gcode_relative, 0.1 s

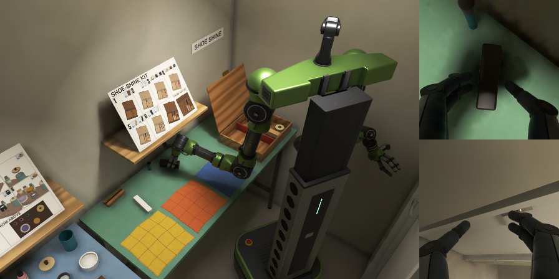R -140 -487 977, -94 -16 -29, -32 27 91, 66, tips 0 -42 145, 12 41 147, -12 41 146. L 462 525 879, 16 30 -94, 88 -48 0, 56, tips 0 37 145, 12 -37 146, -12 -36 146. Base. Camera -888 858 2240, 70 -29 -66, -38 -92 0

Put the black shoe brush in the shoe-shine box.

T2 G91 G1 X-0.1 Y0.5 Z-0.9 A-0.6 B0.4 C0.1 S52.7
